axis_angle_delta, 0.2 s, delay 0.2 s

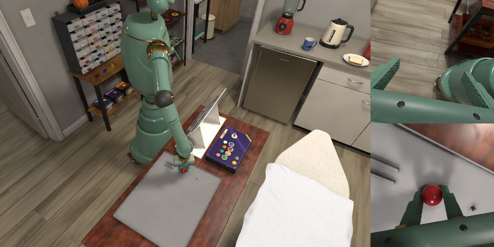R 144 -645 746, -1 0 -100, 100 0 -1, 33. L 209 352 867, 49 -42 -77, -65 -76 0, 110. Base. Camera 7 -1426 1930, 12 70 -71, 99 -14 3

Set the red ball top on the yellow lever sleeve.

right position: 0.0 0.0 2.9; rotation: -0.88 -0.43 0.21 0.1; gripper: 2.4
left position: 0.0 0.0 0.0
base: 0.0 0.0 0.0
